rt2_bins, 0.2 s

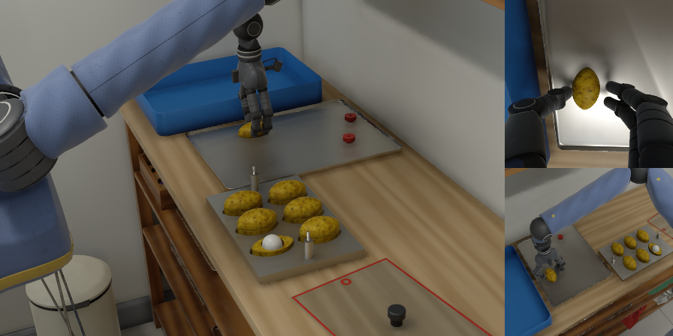R 750 130 37, 1 0 -100, -16 -99 -1, 56, tips 0 -40 177, 15 39 178, -15 39 178. Base. Camera -161 -1623 958, 40 79 -47, 87 -48 -6

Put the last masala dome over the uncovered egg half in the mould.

0 128 130 125 128 128 124 161 128 128 128 128 128 128 128 128 128 128 128 128
